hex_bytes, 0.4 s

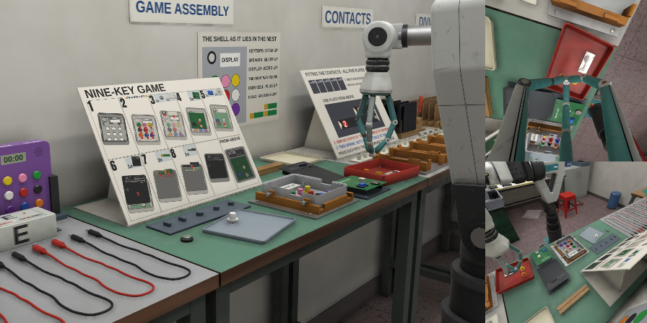R 346 291 1447, 0 100 -1, 56 0 -83, 8, tips 0 -10 199, 9 5 199, -9 6 199. Camera 1151, 0 22 98, 100 -1 0

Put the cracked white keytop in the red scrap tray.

8A77CA9DA800800800FFF8007FA80C7F88117F7800800800
